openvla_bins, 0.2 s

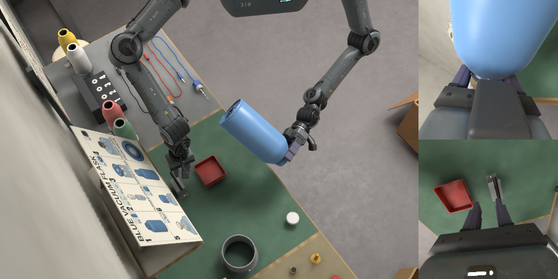R -102 115 1651, 2 52 86, -90 39 -22, 34. L 264 70 1604, -53 74 -41, -39 22 89, 67. Camera 1627, -9 -47 -88

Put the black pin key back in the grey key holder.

130 124 125 127 131 132 91 110 123 97 104 169 119 160
